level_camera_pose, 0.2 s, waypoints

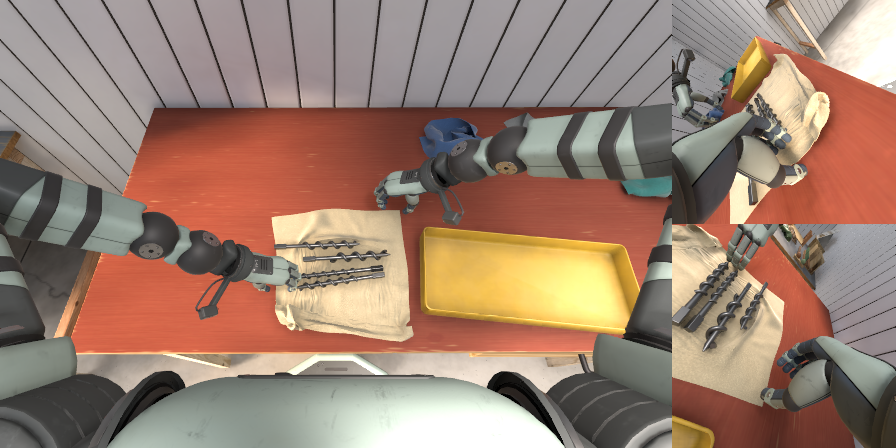R 127 598 356, 1 100 0, -95 1 31, 35, tips 13 16 104, 17 63 105, 3 63 105, -11 63 102. L -118 648 195, 1 100 0, -100 1 -9, 35, tips 13 -15 104, 18 -63 105, 4 -63 105, -10 -63 102. Base. Head 0 62. Camera 1515, 0 88 47, 100 0 0
R532649339501600500405501531035t500500500i500500500m500500500r500500500 L471662299501600500400501491035t500500500i500500500m500500500r500500500 B500500500 E500500

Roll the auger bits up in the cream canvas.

L472662299501600500400501491035t500501500i500499500m500499500 E501499
